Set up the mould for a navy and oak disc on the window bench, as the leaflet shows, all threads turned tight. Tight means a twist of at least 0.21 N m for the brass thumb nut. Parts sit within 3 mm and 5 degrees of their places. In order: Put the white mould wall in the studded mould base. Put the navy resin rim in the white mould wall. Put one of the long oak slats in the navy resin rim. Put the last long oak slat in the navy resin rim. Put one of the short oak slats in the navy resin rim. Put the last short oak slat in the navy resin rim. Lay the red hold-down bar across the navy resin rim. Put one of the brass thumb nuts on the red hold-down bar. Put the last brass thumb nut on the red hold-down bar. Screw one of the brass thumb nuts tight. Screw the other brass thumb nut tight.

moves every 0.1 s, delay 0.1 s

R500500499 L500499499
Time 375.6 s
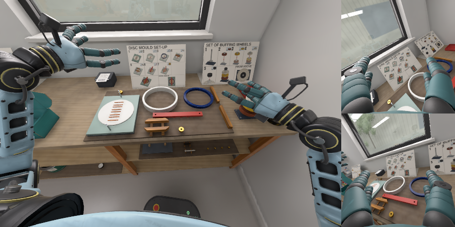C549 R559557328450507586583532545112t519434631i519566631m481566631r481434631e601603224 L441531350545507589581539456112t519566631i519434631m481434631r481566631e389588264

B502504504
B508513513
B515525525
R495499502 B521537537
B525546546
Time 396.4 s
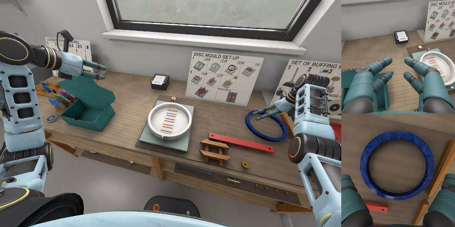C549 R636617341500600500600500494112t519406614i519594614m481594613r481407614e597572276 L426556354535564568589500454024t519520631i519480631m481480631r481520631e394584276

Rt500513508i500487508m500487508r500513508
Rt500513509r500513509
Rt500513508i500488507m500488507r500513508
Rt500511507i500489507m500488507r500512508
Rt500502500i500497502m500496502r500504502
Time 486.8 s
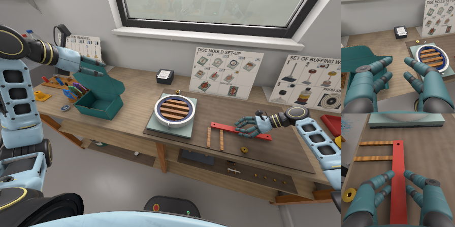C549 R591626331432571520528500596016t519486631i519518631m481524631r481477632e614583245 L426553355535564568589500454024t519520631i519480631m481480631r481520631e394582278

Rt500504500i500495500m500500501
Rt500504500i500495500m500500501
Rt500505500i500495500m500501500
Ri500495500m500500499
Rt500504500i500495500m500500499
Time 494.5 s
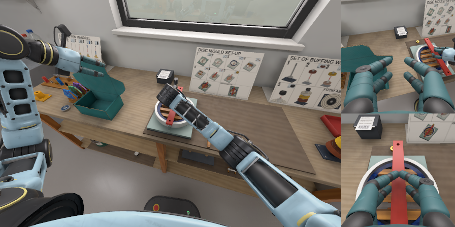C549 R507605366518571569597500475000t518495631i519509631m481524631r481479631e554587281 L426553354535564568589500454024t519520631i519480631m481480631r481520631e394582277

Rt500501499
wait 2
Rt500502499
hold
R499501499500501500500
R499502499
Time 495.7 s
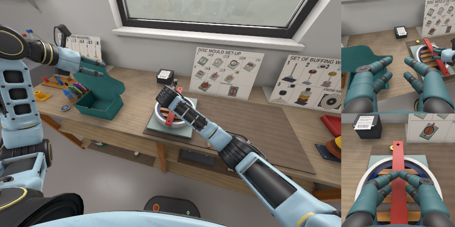C549 R506607367519570569597500474000t519495630i519508631m481524631r481479631e553588281 L426553354535564568589500454024t519520631i519480631m481480631r481520631e394582277

R501505498
R501505499
R501505499
R501506499
R501506498
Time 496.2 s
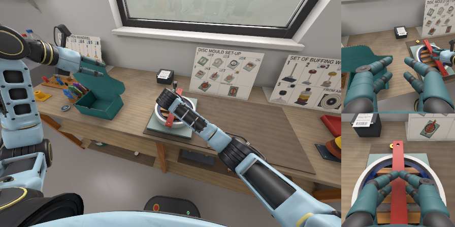C549 R506610367519570569597500474000t519495630i519508631m481524631r481479631e553588280 L426553354535564568589500454024t519520631i519480631m481480631r481520631e394582277

R501506498
R501506498
R501505499
R501505499
hold
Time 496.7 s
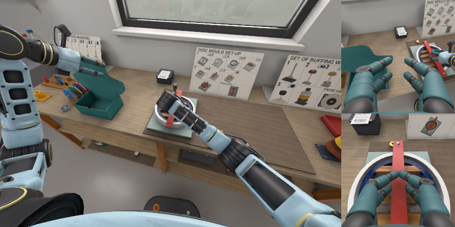C549 R506612366519570569597500474000t519495630i519508631m481523631r481479631e553590280 L426553354535564568589500454024t519520631i519480631m481480631r481520631e394582277

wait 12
Rt500503499
hold
hold
hold
Rt500502499
hold
hold
hold
hold
hold
hold
hold
hold
hold
hold
hold
R501499499501500500500t500498500i500500499m500497499r500503499
Rt500488501i500510501m500499500r500499500
R501497498500500500500t500487500m500495500r500503500
R504483496499499500500t500478500i500520500m500504500r500494500
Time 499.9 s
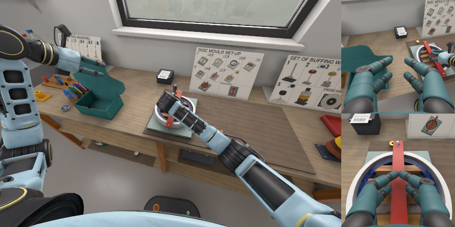C549 R506613367519570569597500474001t519492631i519509630m481524631r481478631e553590279 L426553354535564568589500454024t519520631i519480631m481480631r481520631e394582277

R509467493499496500500t500484500i500515500m500505500r500493500e513494505
R525461482499487500500m500507500r500492500e538501499
R542465470499478500500t500497500m500503500r500496500e563510488
R556478459499471500500r500499500e582516473
R564488453499467499500t500501500i500501500r500501500
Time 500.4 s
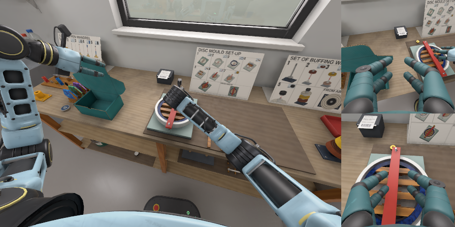C549 R512603362511571570599500485041t519471631i519528631m481529631r481471631e563591279 L427553354535564568589500454024t519520631i519480631m481480631r481520631e395582277

R566495451499465499500i500499500
R566498450498464498500i500499500
R566499450498464498500
R566499450498464499500e579468428
R566499450498463499500
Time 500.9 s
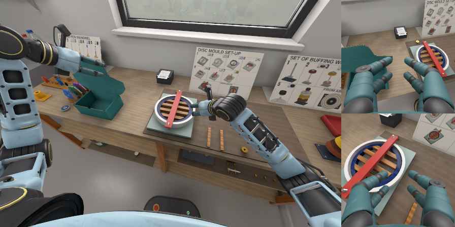C549 R537600343478572566594499533039t519472631i519528631m481528631r481472631e599593258 L426553354535564568589500454024t519520631i519480631m481480631r481520631e394582277

R566499450498463500500
R566498451498464500500
R566498452499464500500e534433442
R565497453499464500500e521441454
R562499455499464500500e508471469
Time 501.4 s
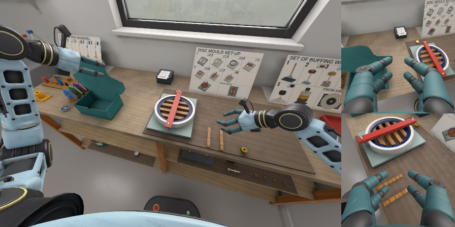C549 R563601323450574545566499575039t519472631i519528631m481528631r481472631e623571229 L426553355535564568589500454024t519520631i519480631m481480631r481520631e394582278

R555512458499467500500e499500479
R547529462499471500500e496513487
R532540473499480500500
R518542484
R507530492
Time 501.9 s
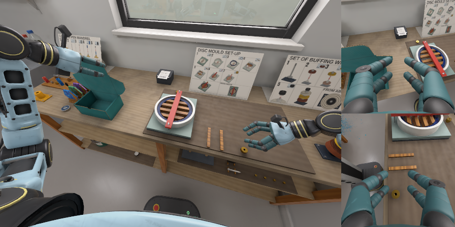C549 R584608307436574520529499596039t519472631i519528631m481528631r481472631e623567219 L426553355535564568589500454024t519520631i519480631m481480631r481520631e394582278

hold
hold
R500501498
hold
R500500499
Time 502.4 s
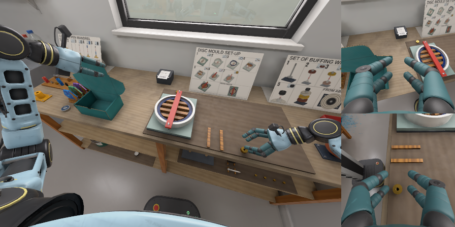C549 R586616305435574517525500597039t519472631i519528631m481528631r481472631e623569219 L426553355535564568589500454024t519520631i519480631m481480631r481520631e394582278

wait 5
R499500499
hold
hold
R499499499
hold
hold
R499509498
R498519497
R499525497
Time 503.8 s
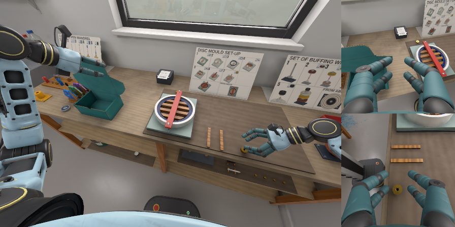C549 R586616305435574517525500597039t519472631i519528631m481528631r481472631e623569219 L426553355535564568589500454024t519520631i519480631m481480631r481520631e394582278

R499524497
R499520498
R499517498
hold
R500505499
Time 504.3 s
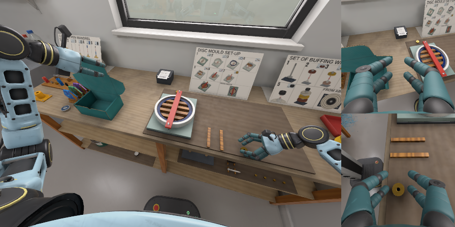C549 R585626304435574517525500597039t519472631i519528631m481528631r481472631e621573219 L426553355535564568589500454024t519520631i519480631m481480631r481520631e394582278

hold
Rt500505500i500495500m500495500r500505500
hold
Ri500495500r500505500
Rt500505500i500495500m500495500r500505500
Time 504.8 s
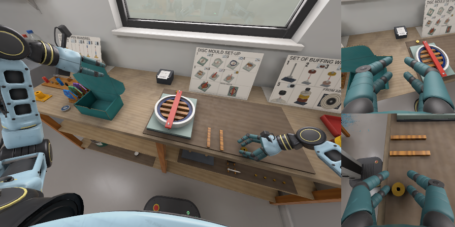C549 R586627304435574517526500597033t519475631i519525631m481526631r481475631e621574219 L426553355535564568589500454024t519520631i519480631m481480631r481520631e394582278

R500499499500499500500t500505500i500495500m500496500r500505500
Ri500495500m500496500r500505500
Rt500505500i500495500m500501500r500501500
Rt500505500i500495500m500501500
Ri500495500
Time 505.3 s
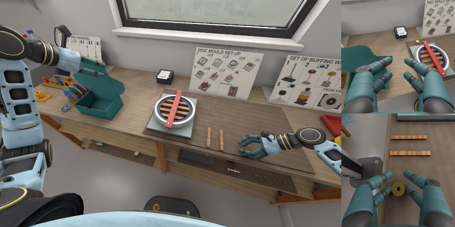C549 R586627304435574516525500597020t519482631i519518631m481522631r481479632e621574219 L426553355535564568589500454024t519520631i519480631m481480631r481520631e394582278

Rt500505500i500495500
Rt500505500i500495500
Ri500495500
Rt500505500i500495500
Rt500505500i500495500
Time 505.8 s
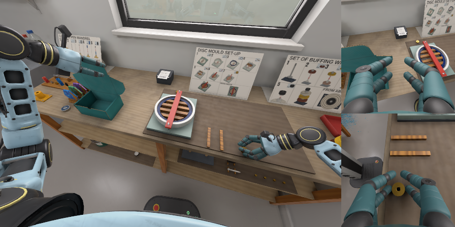C549 R586627304435574516525500597006t519489631i519511631m481523631r481478632e621574219 L426553355535564568589500454024t519520631i519480631m481480631r481520631e394582278

Rt500505500i500495500
Rt500501500i500499500m500499500r500502500
Rt500505497i500491495m500489497r500512496
Rt500513492i500478487m500475490r500525489
Rt500521486i500468477m500464481r500536480
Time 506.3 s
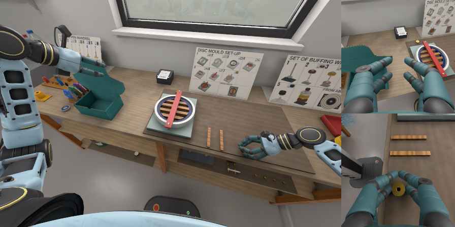C549 R586627304435574516525500597000t519494630i519506630m481522631r481480631e621574219 L426553355535564568589500454024t519520631i519480631m481480631r481520631e394582278

Rt500516491i500475484m500471487r500529486
Rt500508495i500484491m500482493r500518493
Rt500503499i500493496m500505503r500495503
Rt500499500i500499499m500511504r500490504
Rt500499502i500501501m500506505r500493505
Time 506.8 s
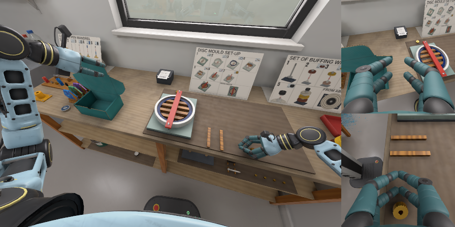C549 R586627304435574516525500597000t519494629i519506630m481508627r481494626e621574219 L426553355535564568589500454024t519520631i519480631m481480631r481520631e394582278

Rr500496504
Rt500500501r500499503
Rm500497501r500502501
Rm500496500r500504500
R499497499t500501500i500502500m500495500r500505500
R499481499i500501500m500495500
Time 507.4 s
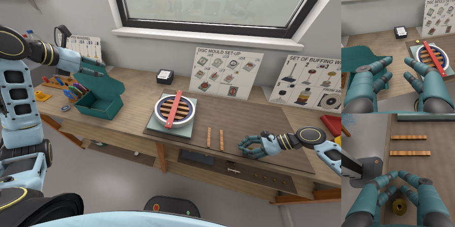C549 R586627304435574516525500597000t519493631i519508631m481512631r481489631e621574219 L426553355535564568589500454024t519520631i519480631m481480631r481520631e394582278

R497463500m500495500r500504500
R485448503t500501500m500495500r500504500e508477503
R470445507t500505498i500492497m500493497r500507497e508476510
R450458513t500514492i500478488m500479488r500521488e504491520
R436474518t500523485i500466476m500468476r500533476e495517530
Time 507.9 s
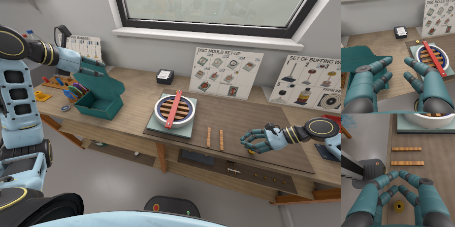C549 R582613306436575517525500597000t518494631i519509631m481507631r481494631e623568220 L426553355535564568589500454024t519520631i519480631m481480631r481520631e394582278

R426487521t500517490i500474483m500475483r500526483
R421493523t500510495i500483491m500484491r500516491
R419496523t500502499i500493497m500495497r500506497
R419497523t500499500i500498499m500500499r500501499
R419497523i500499499
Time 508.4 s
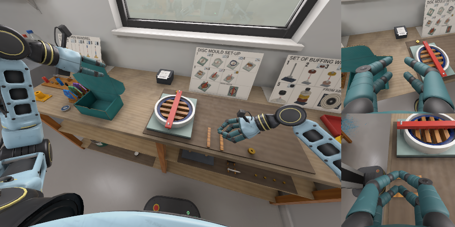C549 R554607314435575516525501597000t519496630i519507630m481506630r481495630e618579236 L426553355535564568589501454024t519520631i519480631m481480631r481520631e394582278

R419497523
R419497523t500501499
R419497523
R419497522
R421497521
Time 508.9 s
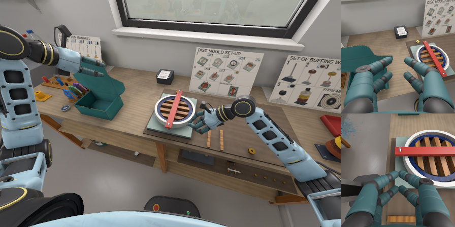C549 R521606324435575516524501597000t519494630i519508630m481508630r481494630e601590258 L426553355535564568589500454024t519520631i519480631m481480631r481520631e394582277

R431497518
R444498514i500497499
R465498509t500502500m500497499
R482499504
hold
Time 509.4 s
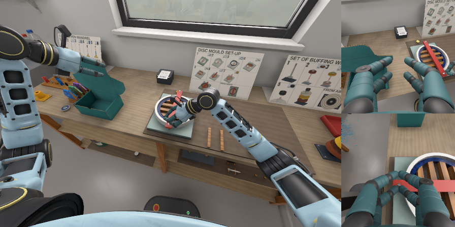C549 R496606332435575516524501597000t519494630i519507630m481508630r481494630e583591273 L426553354535564568589500454024t519520631i519480631m481480631r481520631e394582277

Rt500502499
hold
Rr500503499
hold
Rm500497499
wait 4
R502499499
hold
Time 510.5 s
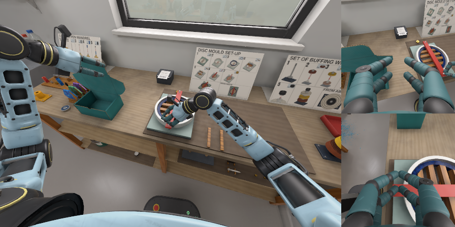C549 R494605332435574516525500597000t519494630i519508630m481507630r481494630e581591273 L426553354535564568589500454024t519520631i519480631m481480631r481520631e394582277

hold
Rm500496499
R501500499
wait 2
R516497494t500499500i500499499m500499499r500501499
R532495490501500501500t500490501i500508500m500508500r500492500
R550493484t500480501i500519501m500518501r500481501
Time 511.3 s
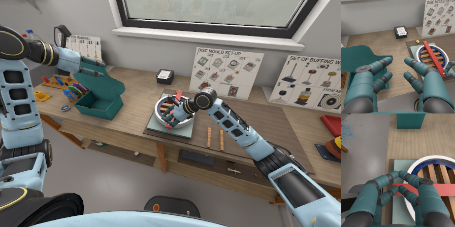C549 R495605332435574516525500597000t519494630i519508630m481507631r481494631e582591273 L426553354535564568589500454024t519520631i519480631m481480631r481520631e394582277

R561492480500500502500t500478501i500521501m500521501r500479501
R567492478500500502500t500485500
R569492478500500502500i500508500m500509500
R569492478500500502500
R567491479500499502500
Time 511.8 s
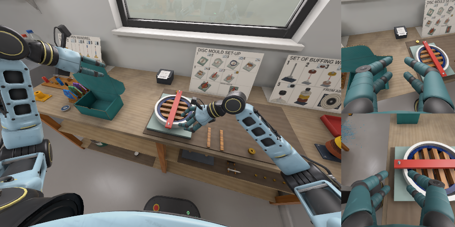C549 R518602325433572518526499597040t519472631i519528631m481527631r481473631e599591260 L426553354535564568589500454024t519520631i519480631m481480631r481520631e394582277

R558492481
R547494485500499501500t500501500i500499500
R529496490m500499500
hold
R505499497
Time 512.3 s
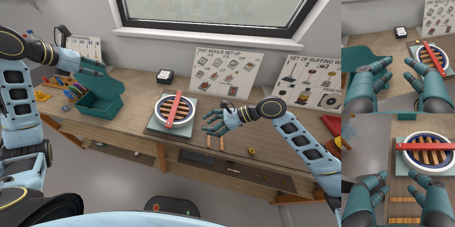C549 R540600318432571518525499597041t519472631i519528631m481529631r481472631e612585245 L426553355535564568589500454024t519520631i519480631m481480631r481520631e394582278

hold
hold
hold
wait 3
R513503496500504500500
R528508492500508500500
